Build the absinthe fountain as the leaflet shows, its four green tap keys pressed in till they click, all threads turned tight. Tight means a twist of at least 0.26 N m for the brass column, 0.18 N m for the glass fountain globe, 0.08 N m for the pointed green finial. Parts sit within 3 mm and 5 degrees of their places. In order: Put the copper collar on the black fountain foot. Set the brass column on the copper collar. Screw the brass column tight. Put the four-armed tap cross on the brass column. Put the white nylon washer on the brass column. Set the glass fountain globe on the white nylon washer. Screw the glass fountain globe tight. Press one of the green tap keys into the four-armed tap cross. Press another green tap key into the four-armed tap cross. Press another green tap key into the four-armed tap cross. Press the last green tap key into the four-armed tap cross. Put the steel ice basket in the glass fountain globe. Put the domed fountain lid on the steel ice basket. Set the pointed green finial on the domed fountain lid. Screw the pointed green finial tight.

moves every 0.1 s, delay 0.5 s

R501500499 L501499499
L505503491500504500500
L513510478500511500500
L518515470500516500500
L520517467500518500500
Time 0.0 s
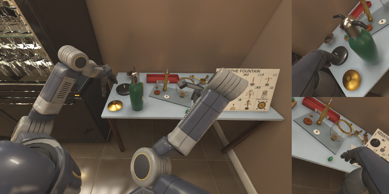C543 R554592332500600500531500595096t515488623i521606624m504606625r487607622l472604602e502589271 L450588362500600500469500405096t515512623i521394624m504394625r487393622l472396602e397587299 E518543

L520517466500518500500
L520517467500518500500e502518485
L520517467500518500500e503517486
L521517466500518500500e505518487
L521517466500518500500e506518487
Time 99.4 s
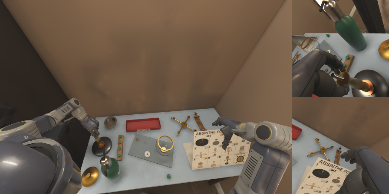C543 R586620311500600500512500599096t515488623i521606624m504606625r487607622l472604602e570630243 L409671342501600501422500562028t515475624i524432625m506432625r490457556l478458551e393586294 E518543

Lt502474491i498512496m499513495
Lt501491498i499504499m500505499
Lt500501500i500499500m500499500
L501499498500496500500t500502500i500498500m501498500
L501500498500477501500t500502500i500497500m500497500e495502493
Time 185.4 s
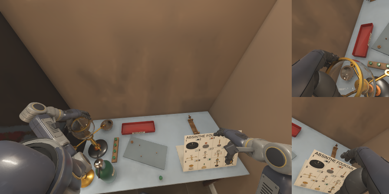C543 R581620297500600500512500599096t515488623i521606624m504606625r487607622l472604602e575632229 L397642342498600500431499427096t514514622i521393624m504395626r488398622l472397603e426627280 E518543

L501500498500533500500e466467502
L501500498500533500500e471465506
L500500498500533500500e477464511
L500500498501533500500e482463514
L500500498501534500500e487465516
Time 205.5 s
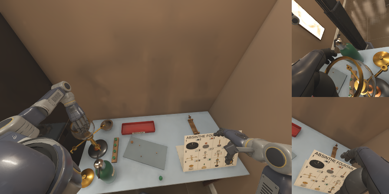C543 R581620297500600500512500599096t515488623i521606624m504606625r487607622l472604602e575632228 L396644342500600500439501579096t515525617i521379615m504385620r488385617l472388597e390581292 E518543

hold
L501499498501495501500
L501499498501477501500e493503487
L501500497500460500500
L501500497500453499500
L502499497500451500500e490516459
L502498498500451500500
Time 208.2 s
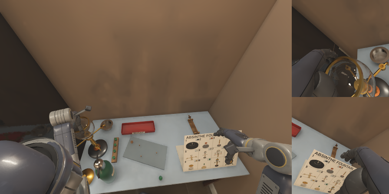C543 R581620297500600500512500599096t515488623i521606624m504606625r487607622l472604602e575632229 L397644342501600500566499425096t515521617i521385619m504385620r488384616l472388596e432633259 E518543

hold
hold
L501499499
Lt500496503i500503502m500505503r500504503l500504503
hold
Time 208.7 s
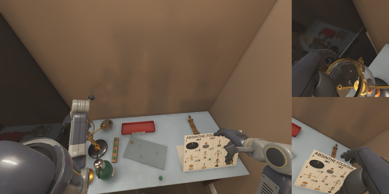C543 R581620297500600500512500599096t515488623i521606624m504606625r487607622l472604602e575632228 L396644343500600500596500473096t515521617i521385619m504385620r488384616l472388596e429632267 E518543

Li500503502m500505503r500505503l500504503
Lt500495503i500504503m500505503r500506503l500504503
Lt500495503m500505502r500505502l500506504
Lt500494502i500506503m500506501r500505502
L500500498t500494502i500504501m500502500r500505501l500504502
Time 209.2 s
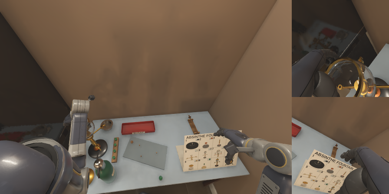C543 R581620297500600500512500599096t515488623i521606624m504606625r487607622l472604602e575632229 L396643343500600500596500472096t515520619i521387620m504387622r488386618l472390598e429632268 E518543

Lt500481505i500510503m500505501
Lt500467505i499516504m500509501
Lt501460505i499519505m500512502
Lt501462504r500505501
Li499520505m500513502r500506501
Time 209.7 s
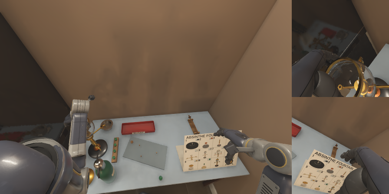C543 R581620297500600500512500599096t515488623i521606624m504606625r487607622l472604602e575632229 L396643343500600500596500472096t515516622i521391623m504393625r488394622l472397603e429632268 E518543

hold
Lt500464504i499521505
L499501499500508500500
L500501499500527500500e506504482
L500501498500542500500
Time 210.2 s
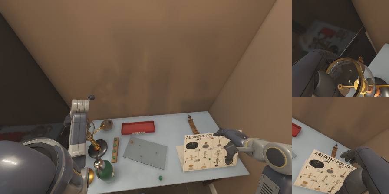C543 R581620297500600500512500599096t515488623i521606624m504606625r487607622l472604602e575632229 L397643343500600500596500472096t515512623i521391623m504392625r487396622l472399604e429632268 E518543

L500501498500548500500
L500501498501550501500
L500501498501550500500
L500501498500549500500t499463504i500519505m501512501r501505501
L500501499501549500500
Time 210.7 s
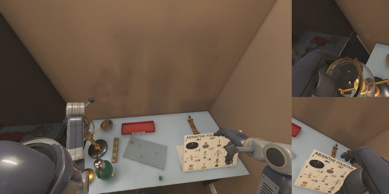C543 R581620297500600500512500599096t515488623i521606624m504606625r487607622l472604602e575632229 L397643343501600499585499447096t515513623i521392623m503393625r487397622l472399604e430632264 E518543

L500501499501549500500
L500501499501549500500
L500501499500550500500
L500501499500550500500
L500501499500549499500t498463504m501512501e465472519
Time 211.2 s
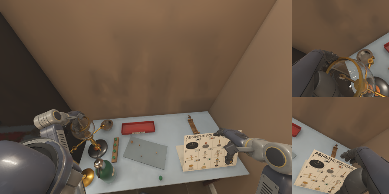C543 R581620297500600500512500599096t515488623i521606624m504606625r487607622l472604602e575632229 L397643343500600499507499400096t515513623i521392623m503393625r487397622l472399604e428632259 E518543

L500501499500549499500
L501501499500550500500e473468527
L501501500501550500500e472461526
L501501500500549499500e472453525
L501501499500549499500e477450528
